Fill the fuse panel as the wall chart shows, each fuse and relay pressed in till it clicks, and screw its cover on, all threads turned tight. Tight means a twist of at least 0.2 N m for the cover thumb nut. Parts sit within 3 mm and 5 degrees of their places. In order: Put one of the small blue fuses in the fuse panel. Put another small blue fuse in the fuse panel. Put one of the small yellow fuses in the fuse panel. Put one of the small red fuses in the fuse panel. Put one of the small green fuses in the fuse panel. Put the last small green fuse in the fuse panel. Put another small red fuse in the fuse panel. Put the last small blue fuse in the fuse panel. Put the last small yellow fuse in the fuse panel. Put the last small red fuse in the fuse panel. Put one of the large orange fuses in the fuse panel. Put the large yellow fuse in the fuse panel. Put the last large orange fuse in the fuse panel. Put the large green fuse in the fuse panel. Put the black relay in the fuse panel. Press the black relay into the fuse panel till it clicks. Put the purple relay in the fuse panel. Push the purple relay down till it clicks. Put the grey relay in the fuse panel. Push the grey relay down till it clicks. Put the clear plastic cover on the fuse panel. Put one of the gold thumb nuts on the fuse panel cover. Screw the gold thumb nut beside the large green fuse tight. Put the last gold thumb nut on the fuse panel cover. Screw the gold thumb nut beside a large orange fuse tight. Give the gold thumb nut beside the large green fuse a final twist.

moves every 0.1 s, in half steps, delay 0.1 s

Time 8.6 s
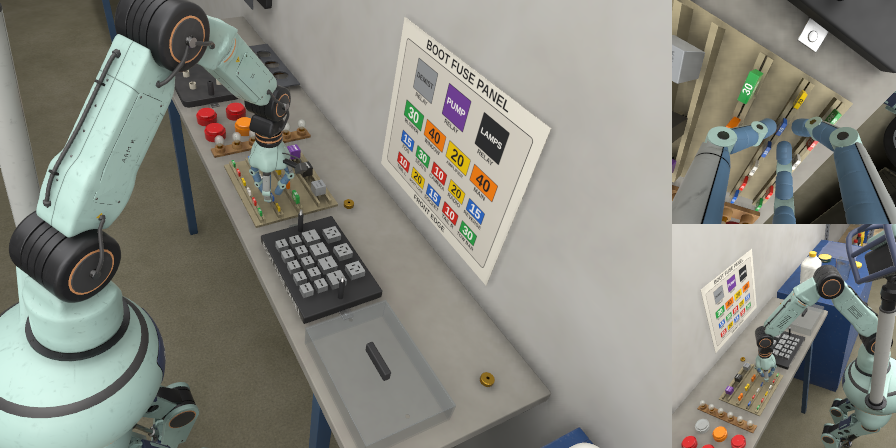C543 R470707493500600500410500457021t500482647i516509646m484509646e438584439

R500510500
R500506500
hold
hold
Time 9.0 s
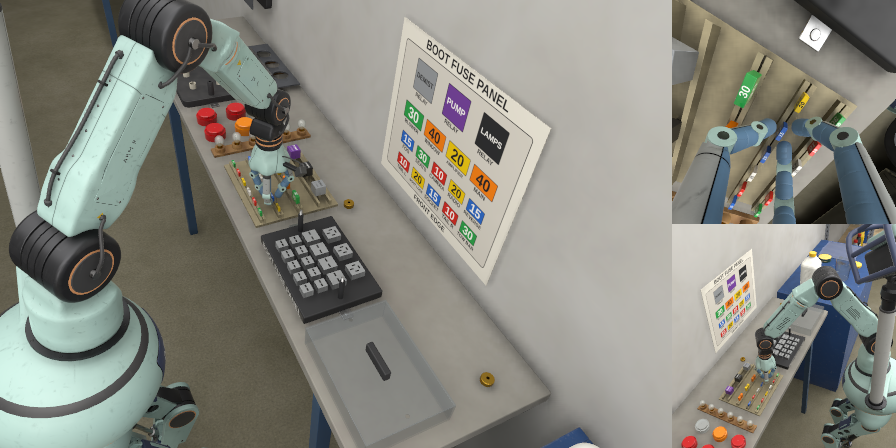C543 R470709493500600500410500457021t500482647i516509646m484509646e439585440

hold
Rt500506499i496498500m504498500
hold
Rt500505500i496498500m504498500
Rt500504500i496497500m504497500
Rt500504500i496497500m504497500
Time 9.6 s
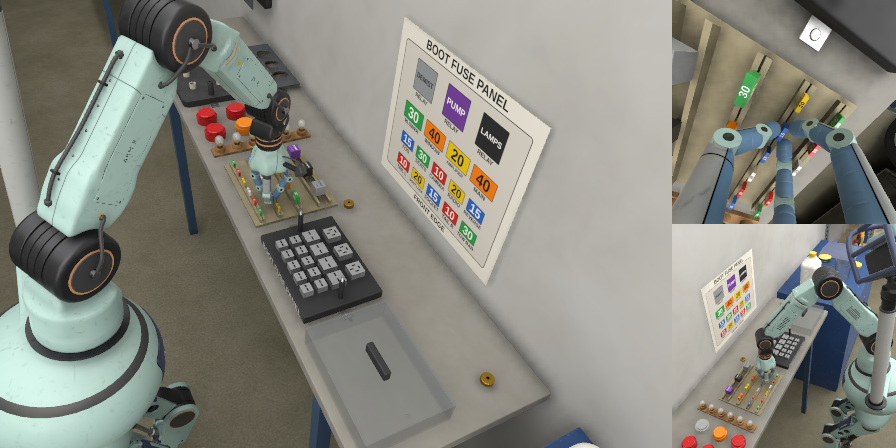C543 R470709493500600500410500457012t500487646i512507647m488507647e439585440

Rt500499500i500499500m502499500
Rt500503498i496498497m504498497
Rt500507496i493495495m507495495
R500496500t500508496
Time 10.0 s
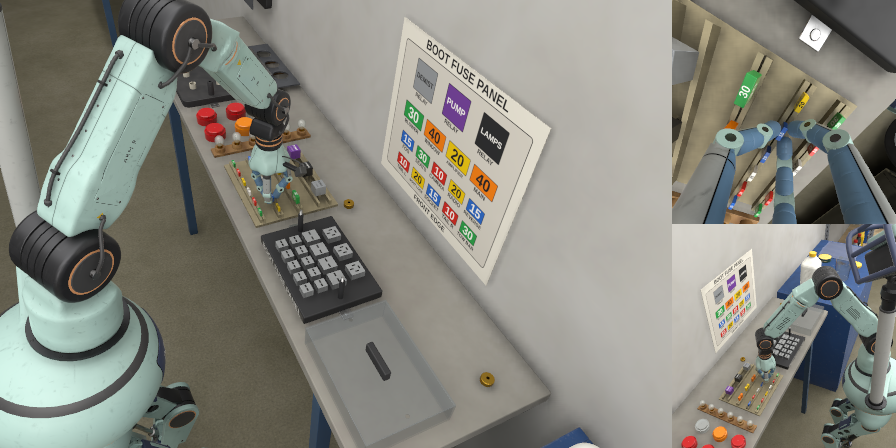C543 R470709493500600500410500457007t500488647i510506646m491506646e439585440

R500488500i496496498m503496498
R502474496i496496498m504496498
R502458490
R512444474t500506497
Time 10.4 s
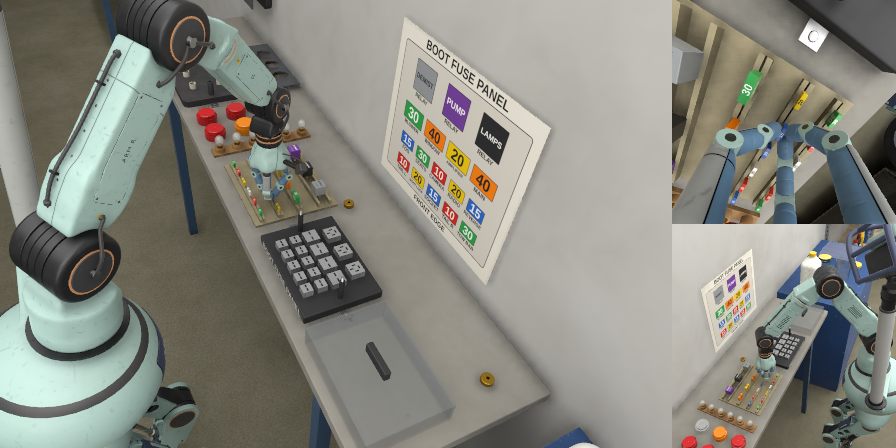C543 R470705492500600500410500457004t500488646i507506645m493506645e437582437

R524436448
R534442426
R541460412
R545482406
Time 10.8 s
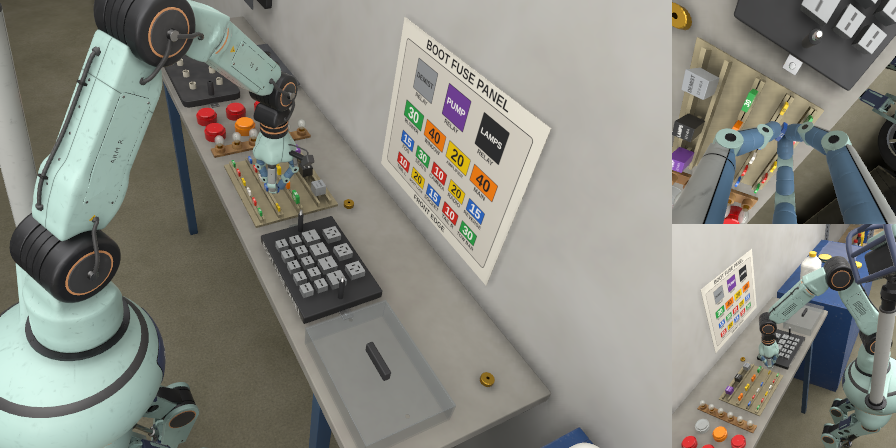C543 R476693480500600501410500457004t500488646i507506645m493506645e435575424

R547498404
R544512407
R539524416
R529530438
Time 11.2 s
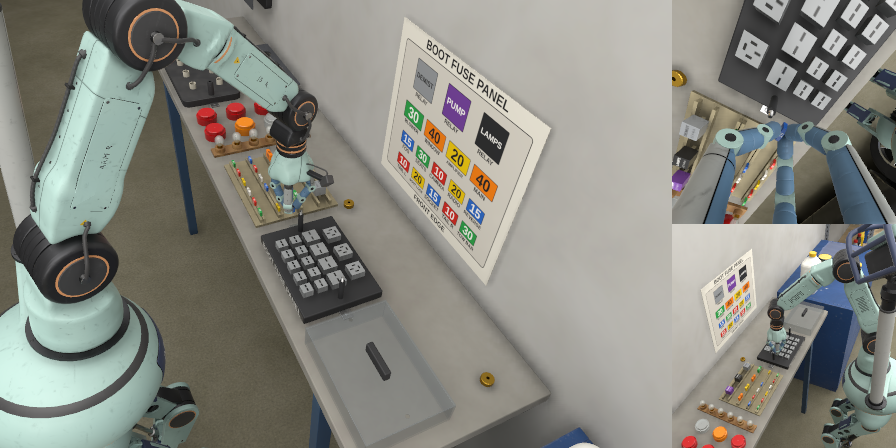C543 R486694458499600501410500457004t500488646i507506645m493506645e437573417

R517532467
R507528486
R502520496
R500512500499500498500
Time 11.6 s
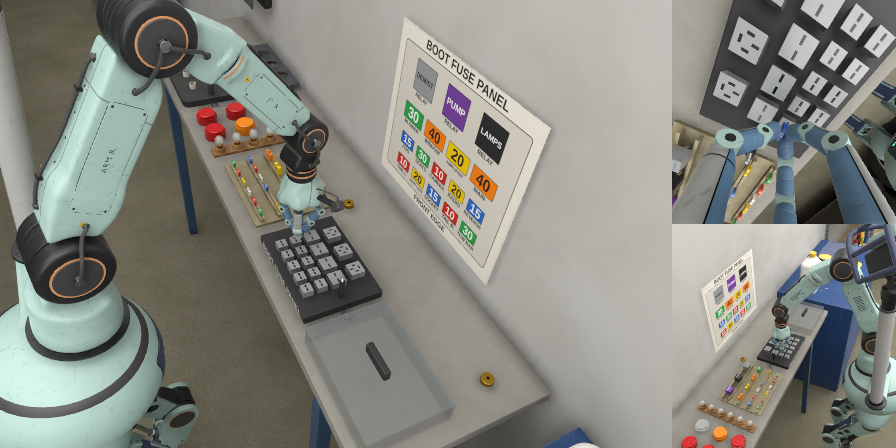C543 R489700454500600501410500457004t500488646i507506645m493506645e440575417

hold
hold
hold
R496502501
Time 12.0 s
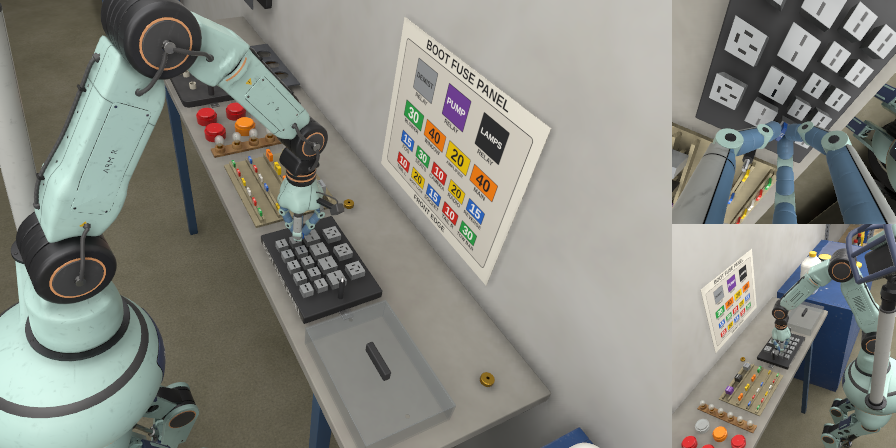C543 R489700454500600500410500457004t500488646i507506645m493506645e440575418

R491502502
R488504505
R488504505
R493504504
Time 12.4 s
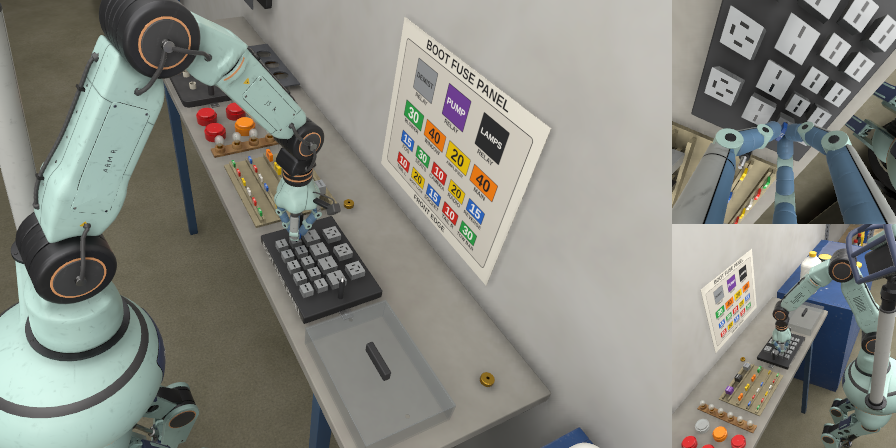C543 R486701454500600500410500457004t500488646i507506645m493506645e440575418

R497502503
hold
R498500501
hold
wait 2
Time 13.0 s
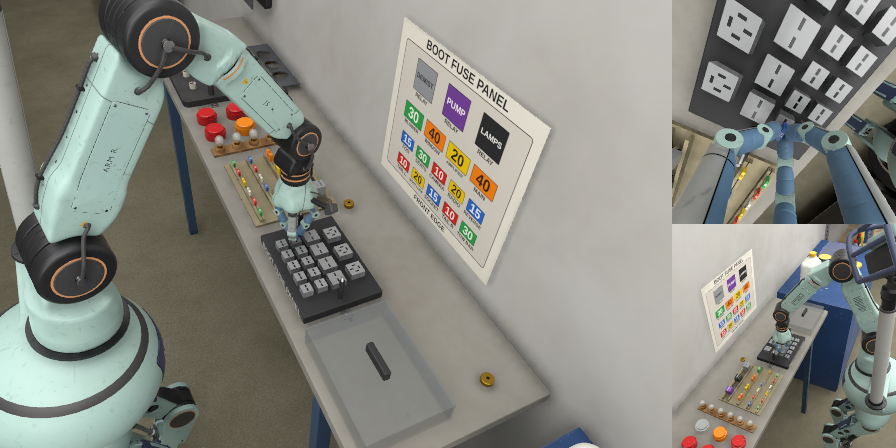C543 R486701455500600500410500457004t500488646i507506645m493506645e440575418

Rt500513493i488491491m512491491
R499502498t500522486i477485481m522485481
R499506498t500528481i472482474m528482474
R500506500
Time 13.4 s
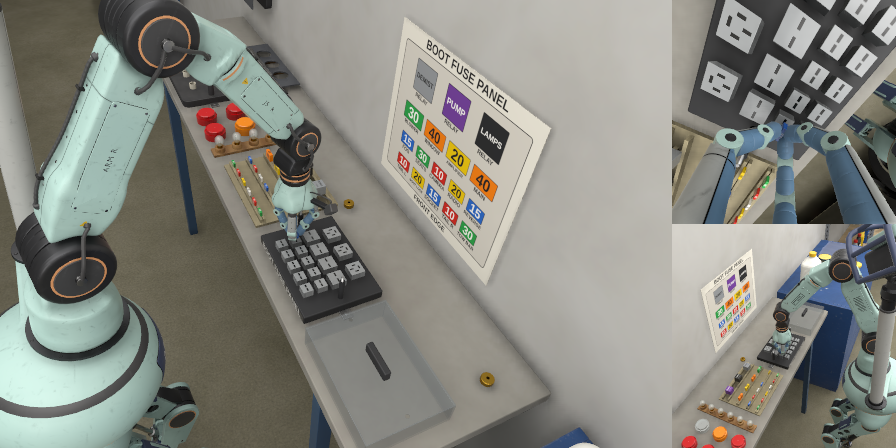C543 R486702455500600500410500457001t500489646i505505643m495505644e440575418

R500504500
R500504500
R500506500
R500508500
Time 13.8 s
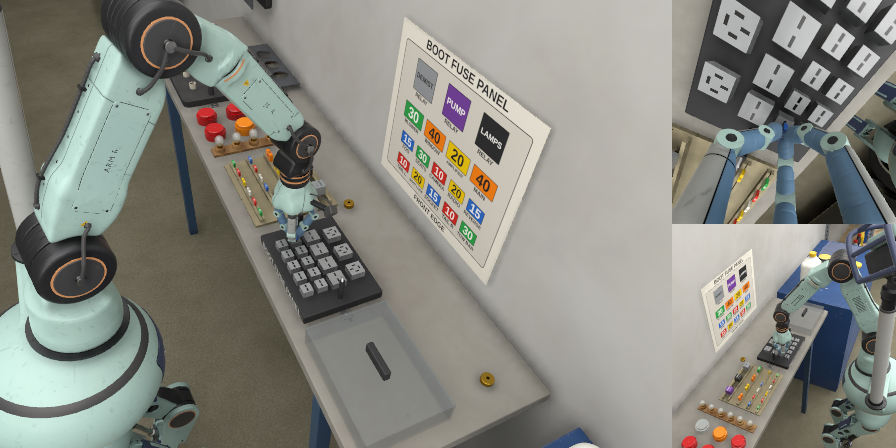C543 R486703455500600500410500457000t500490645i505505643m495505644e440575419

R500512500
R500514500
R500516500
R500518500i474482475
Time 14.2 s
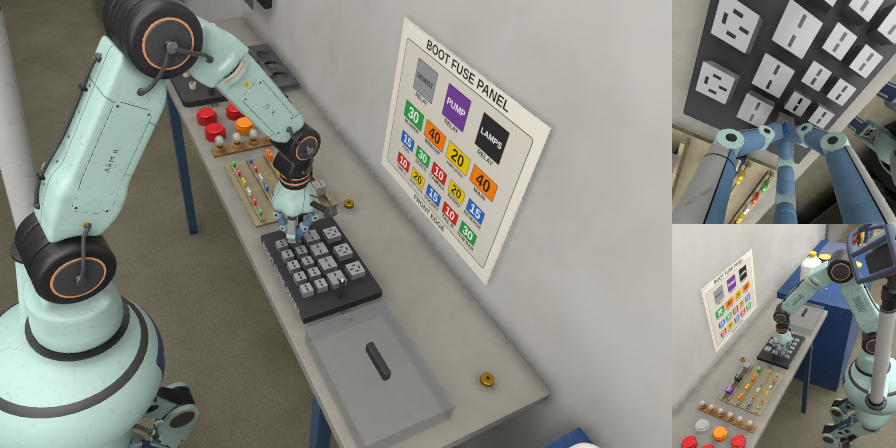C543 R486704455500600500410500457000t500490645i505506643m495505644e441576419

R500518500
hold
Rt500525483
R500516500
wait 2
R500510500t500521487i479485481m522485481
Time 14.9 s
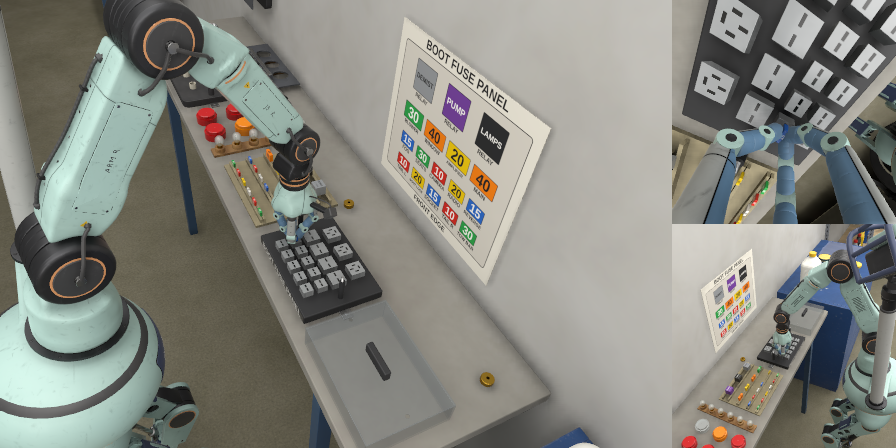C543 R486704455501600500410501457000t500491645i505506643m495506644e441576419

R500506500t500518490i483487486m518487486
R500500500t500515492i485488489m515488489
R500496500t500514493i487490491m513490491
R500494500t500513493i489491491m512491491
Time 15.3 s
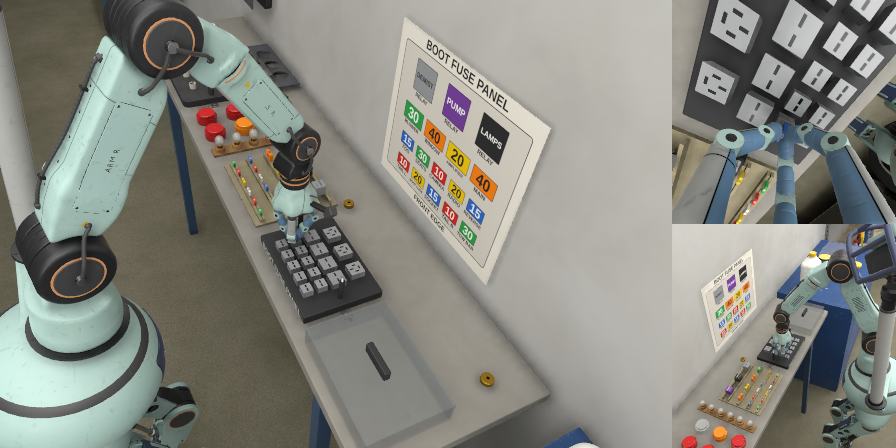C543 R486704455500600500410500457001t500489646i505505644m494505644e441576419

R500492500t500513493i490492492m511492492
Rt500512494i490492493m510492493
Rt500511494i491492493m509492493
Ri491493494m509493494
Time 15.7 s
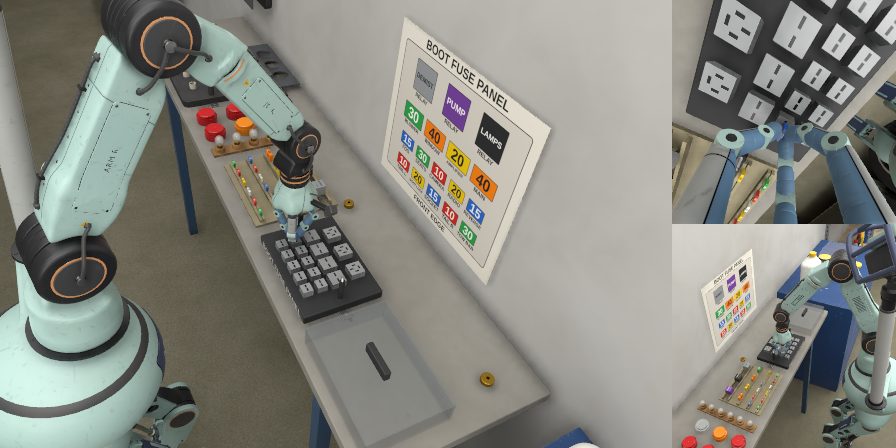C543 R486702455500600500410500457002t500489646i505505644m494505644e440575418

Ri492493494
Rt500510495m508493494
hold
Ri492493495
R498502501
hold
R498502501
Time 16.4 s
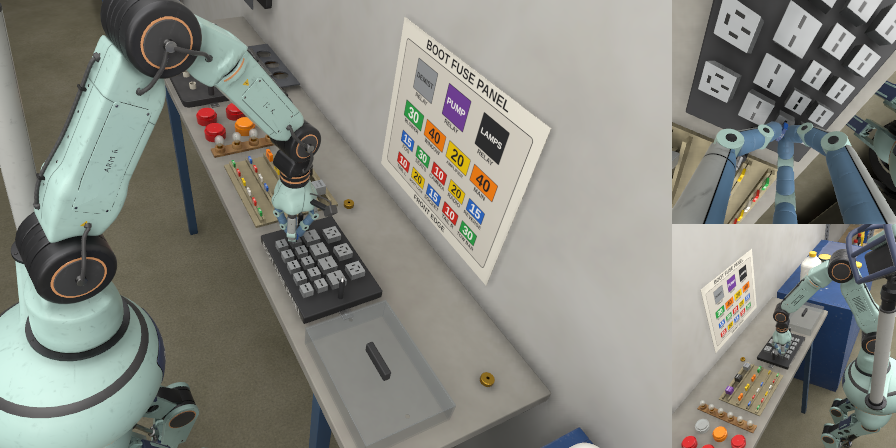C543 R486703455500600500410500457002t500489646i506506644m494506644e440575419

hold
R498504501
R500506500
R500506500
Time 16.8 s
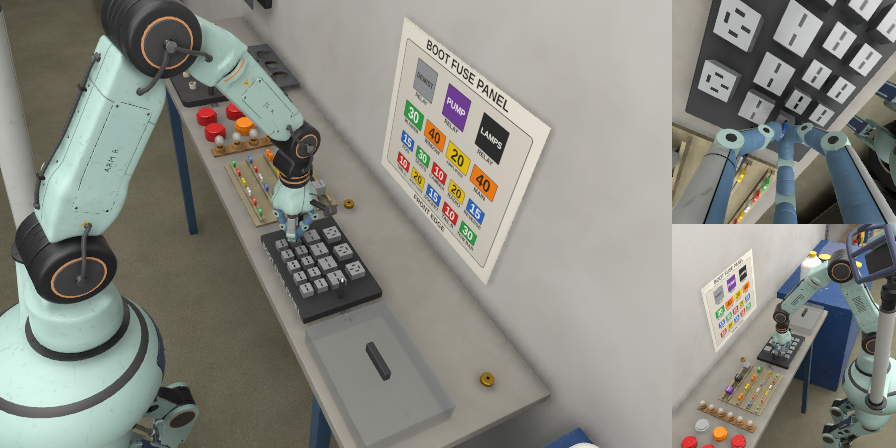C543 R486703455500600500410500457002t500489646i506506644m494506644e440575419

hold
hold
R498506501t500517491i484489488m516489488
R496506501t500526483i475483477m526483477
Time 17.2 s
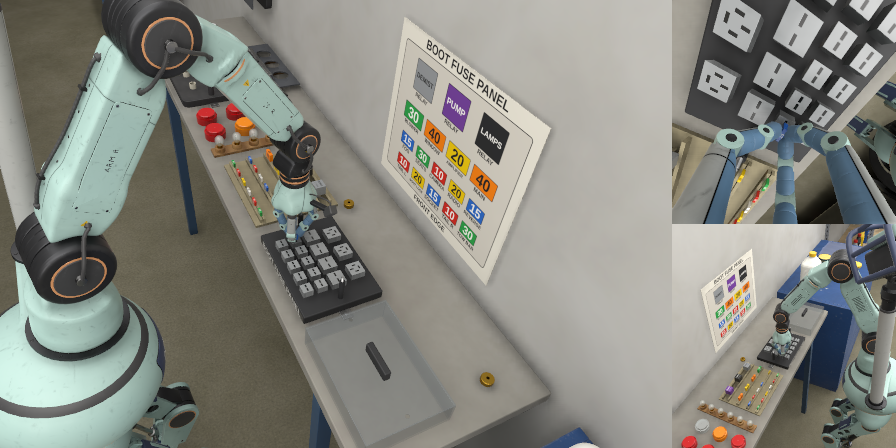C543 R486703455500600500410500457002t500489646i505505644m494505644e440575419

R496506498t500527482i473482475m527482475
R499506496i473482475m527482475
R503508497t500527482
R504508499
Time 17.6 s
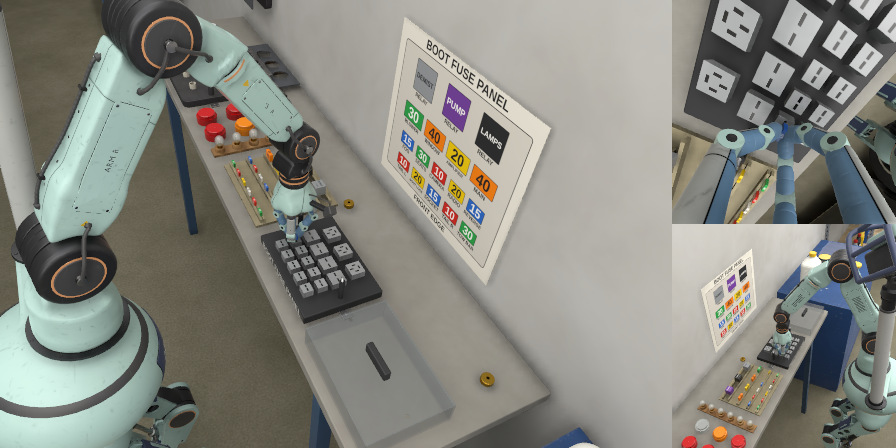C543 R486703455500600500410500457000t500490646i505505643m495505644e440576419

R503508503
R501508504
R500510503
R500514500
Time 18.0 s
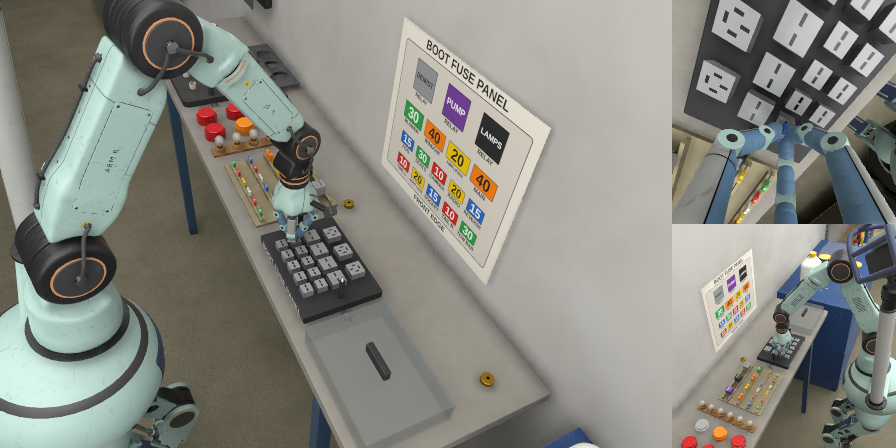C543 R486703455500600500410500457000t500490645i505506643m495505644e441576419

R500518500
R500520500
R500520500
R500520500
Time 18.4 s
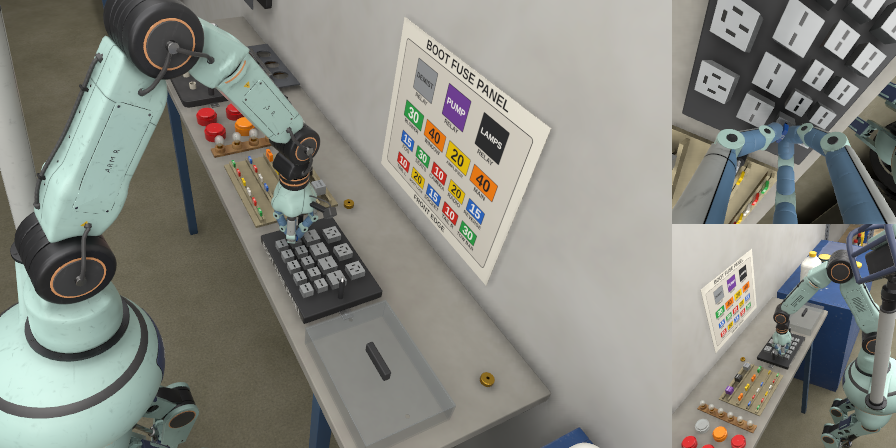C543 R486705455501600500410501457000t500491645i505506643m495506644e441576419

hold
hold
R498508501t500514492i485490489m515490489
R498500501t500501500i499500500m501500500
R500498500t500498500i502501500m498501500
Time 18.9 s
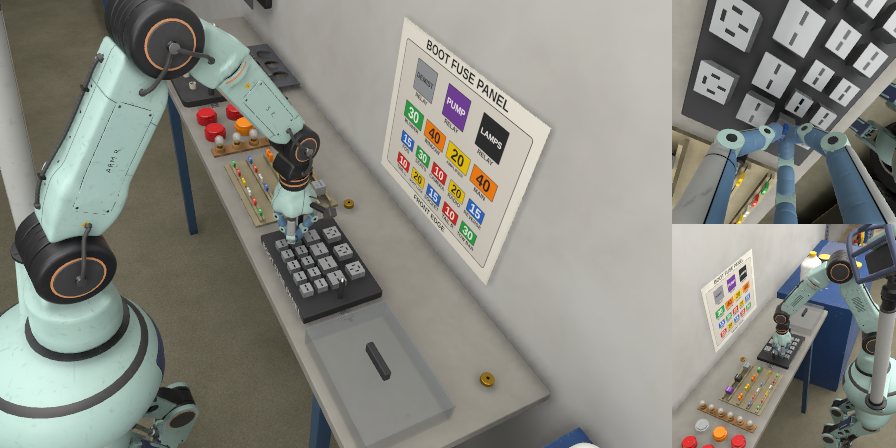C543 R486704455500600500410500457002t500489646i505506644m494506644e441576419

R500498500t500497500i503502500m497502500
R500490500t500497499i503502499m497502499
R500482500m498501500
R500480500t500498500i503501501m497501501
